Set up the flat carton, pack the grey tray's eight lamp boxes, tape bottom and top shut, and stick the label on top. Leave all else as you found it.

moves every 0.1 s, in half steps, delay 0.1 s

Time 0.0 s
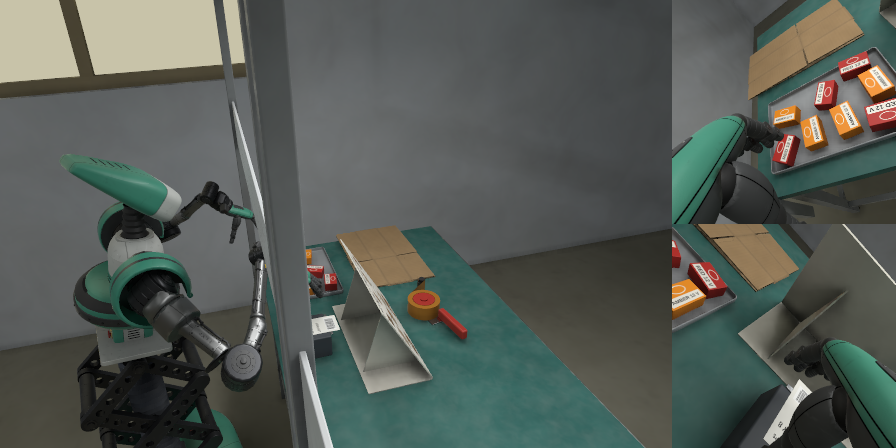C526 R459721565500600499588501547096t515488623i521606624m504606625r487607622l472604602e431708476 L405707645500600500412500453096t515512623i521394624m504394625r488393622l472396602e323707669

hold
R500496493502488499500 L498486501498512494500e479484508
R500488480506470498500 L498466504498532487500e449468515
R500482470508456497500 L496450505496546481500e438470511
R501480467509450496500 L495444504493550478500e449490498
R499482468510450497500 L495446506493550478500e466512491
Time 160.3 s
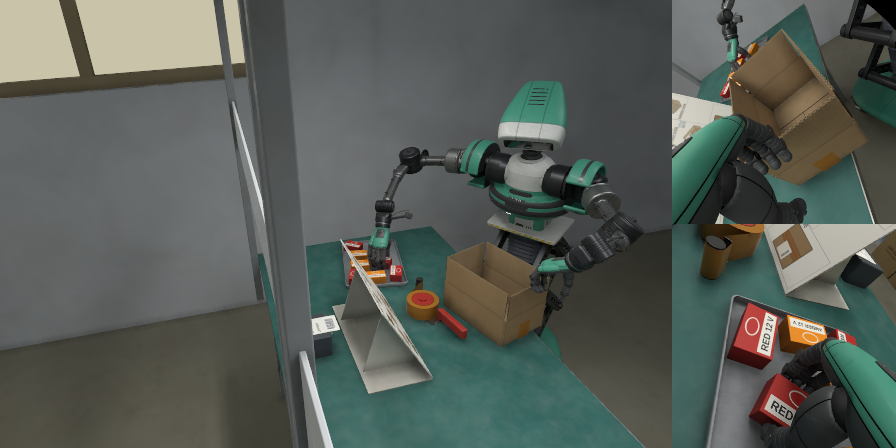C526 R534752664508600497463500407040t516519624i520574626m504573625r487572621l472571609e572681761 L641702536500600500550500413040t515481624i521426626m504426625r488425621l473423610e701677572

hold
R500498500e496484498
Re495488494
hold
Re495484496
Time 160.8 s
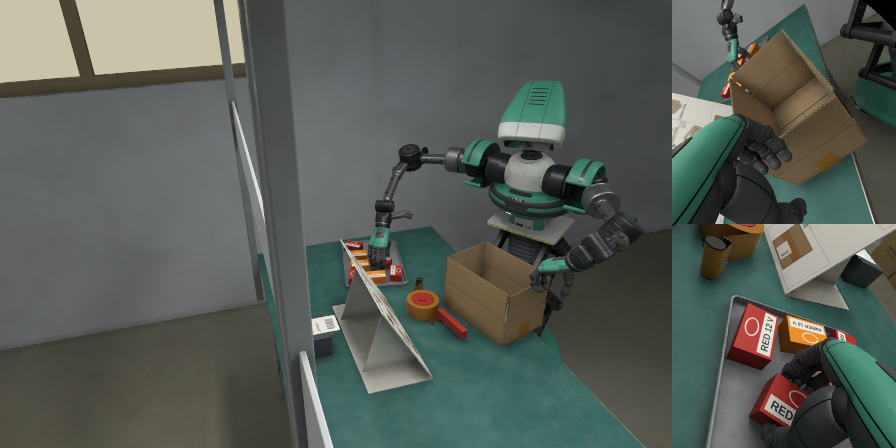C526 R534752664508600497463500407040t516519624i520574626m504573625r487572621l472571609e571678761 L641702536500600500550500413040t515481624i521426626m504426625r488425621l473423610e701677572

hold
Rt498515497i501492498e496482498
hold
hold
hold
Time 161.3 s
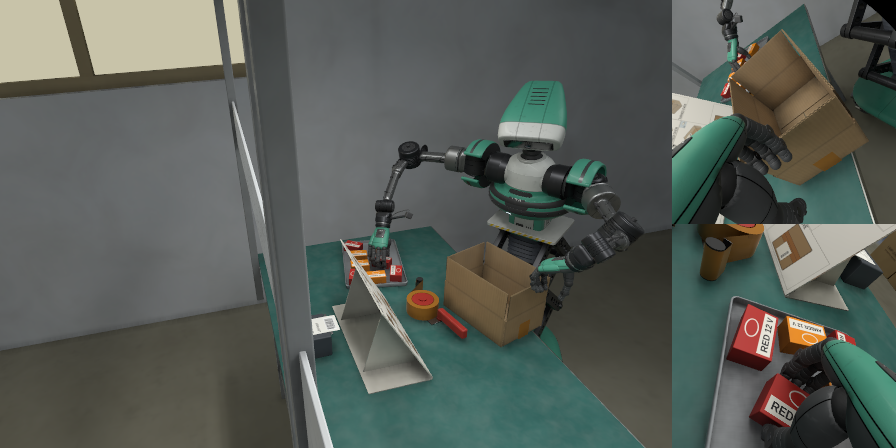C526 R535752663508600497463500407040t515518624i521573625m504573625r487572621l472571609e571675760 L641702536500600500550500413040t515481624i521426626m504426625r488425621l473423610e701677572

R516452481
R533406461
R550384443500496500500
R558396434500490500500
R566408424500484500500
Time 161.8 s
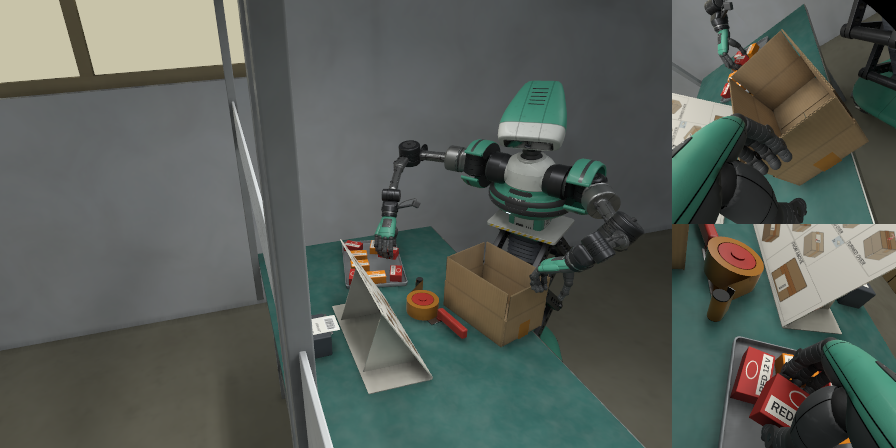C526 R544732653508600497465500406040t515518624i521573625m504573625r487572621l472571609e570672758 L641702536500600500550500413040t515481624i521426626m504426625r488425621l473423610e701677572

R569420419500482500500
R573428414502480499500e471466430
R576430411500478500500
R576430411500476500500
R577430413500476500500
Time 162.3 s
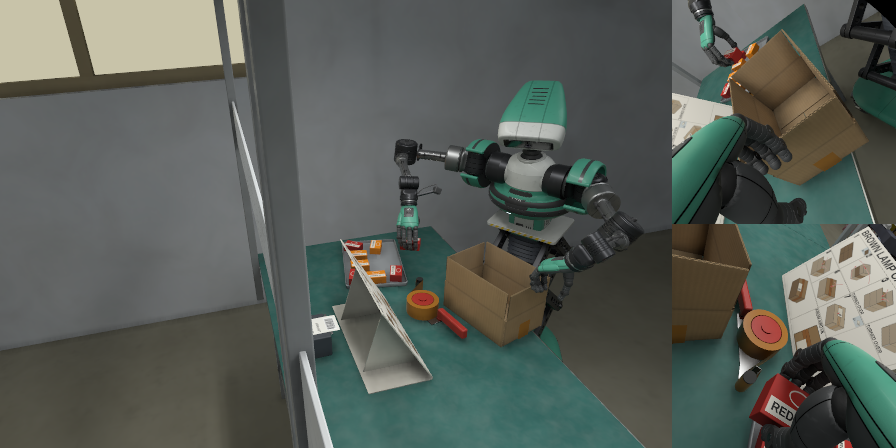C526 R562713631509600499483501401040t515518624i521573625m504573625r487572621l472571609e563664740 L641702536500600500550500413040t515481624i521426626m504426625r488425621l473423610e701677572

R576432411500478500500e488462407
R578436410499478498500e496462404
R579444409499474498500e502466399
R583452407498472501500
R585468403498470501500
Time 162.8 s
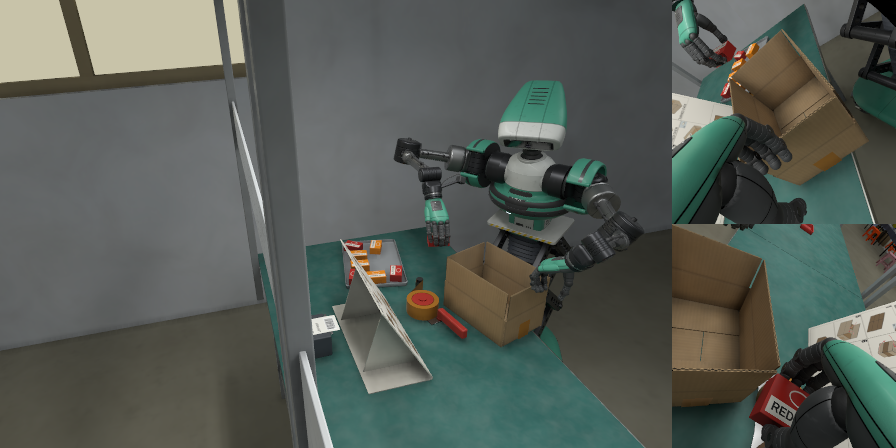C526 R580699610509600501503501400040t515518624i521573625m504573625r487572621l472571609e562657720 L641702536500600500550500413040t515481624i521426626m504426625r488425621l473423610e701677572

R587480399499470498500
R587488399499468498500e536496384
R587492399497468500500e548500380
R587496399497468500500e559508382
R588506400497468500500e570516386
